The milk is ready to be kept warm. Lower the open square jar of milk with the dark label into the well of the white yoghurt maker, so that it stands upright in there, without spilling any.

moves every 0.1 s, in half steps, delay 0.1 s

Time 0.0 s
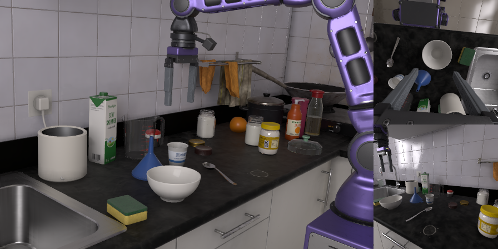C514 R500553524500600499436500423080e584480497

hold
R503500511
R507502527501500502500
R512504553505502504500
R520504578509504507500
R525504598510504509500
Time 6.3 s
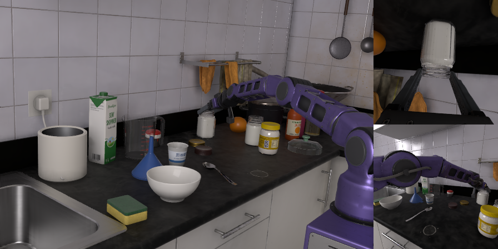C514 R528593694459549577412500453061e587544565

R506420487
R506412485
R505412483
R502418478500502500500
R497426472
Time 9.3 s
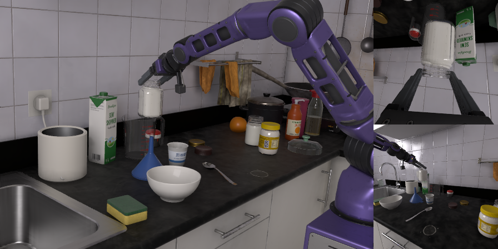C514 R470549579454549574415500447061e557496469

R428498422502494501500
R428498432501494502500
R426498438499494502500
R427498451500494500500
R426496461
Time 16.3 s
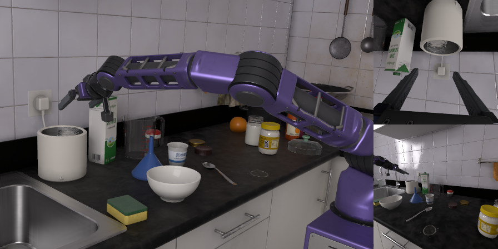C514 R427564542447549569421500439080e538525456

hold
hold
hold
hold
hold
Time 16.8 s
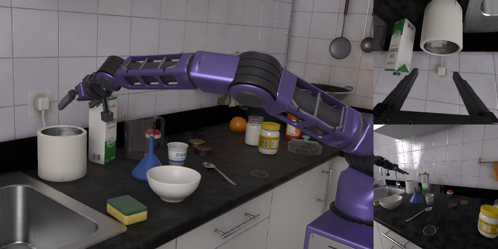C514 R427564542447548569421500439080e538525456

hold
hold
hold
hold
hold
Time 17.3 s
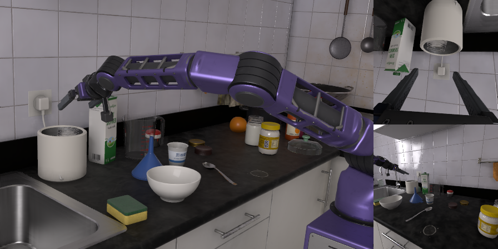C514 R427564542447548569421500439080e538525456

hold
hold
hold
hold
hold
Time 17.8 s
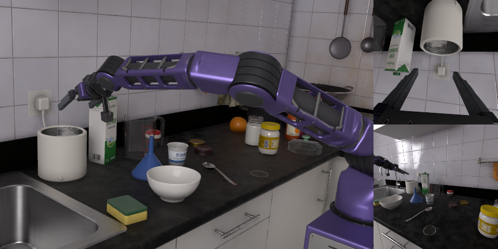C514 R427564542447548569421500439080e538525456

hold
hold
hold
hold
hold
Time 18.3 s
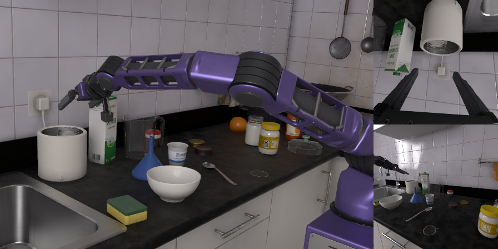C514 R427564542447548569421500439080e538525456

done
